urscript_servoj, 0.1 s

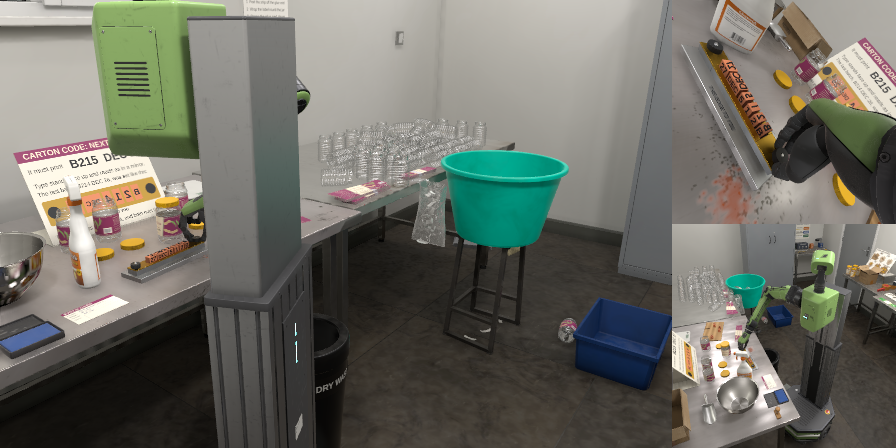R joints -48 65 89 1 53, 279 -503 47, 9 -13 -99, 98 17 7, 20, tips 14 28 125, 24 62 126, 6 63 126, -10 40 66. Torso joints 790. Base. Camera -455 881 614, 21 -92 -33, -97 -23 -1
servoj([-0.8384, 1.1324, 1.5483, 0.0195, 0.9209])
rq_move(201)
set_thumb([0.014, 0.028, 0.125])
set_index([0.024, 0.062, 0.126])
set_middle([0.006, 0.063, 0.126])
set_ring([-0.010, 0.040, 0.066])
set_torso([0.790])
set_base([0.000, 0.000, 0.0000])

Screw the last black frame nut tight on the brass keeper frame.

servoj([-0.8247, 1.1170, 1.6232, -0.2169, 1.1900])
rq_move(248)
set_thumb([0.017, 0.045, 0.120])
set_index([0.022, 0.055, 0.123])
set_middle([0.006, 0.057, 0.123])
set_ring([-0.010, 0.040, 0.063])
set_base([0.000, 0.000, 0.0002])
